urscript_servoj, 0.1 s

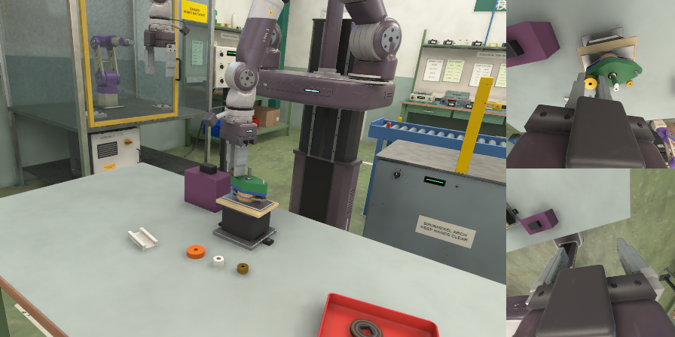R joints 36 3 29 107 -1 40 -36, 325 -384 369, 0 -1 -100, 0 -100 1, 94. L joints -27 37 38 87 0 18 -170, 398 20 167, 0 0 -100, 29 96 0, 23. Torso joints 879. Base. Camera 1006 547 438, -75 -58 -31, -63 77 7
servoj([0.6307, 0.0592, 0.5028, 1.8714, -0.0112, 0.7027, -0.6220]) # right
rq_move(0) # right
servoj([-0.4625, 0.6467, 0.6573, 1.5222, -0.0012, 0.3118, -2.9705]) # left
rq_move(191) # left
set_torso([0.879])
set_base([0.000, 0.000, 0.0000])

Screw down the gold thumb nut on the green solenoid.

servoj([-0.4635, 0.6419, 0.6611, 1.5269, -0.0093, 0.3011, -2.9531]) # left
rq_move(151) # left
set_base([0.000, 0.000, 0.0002])
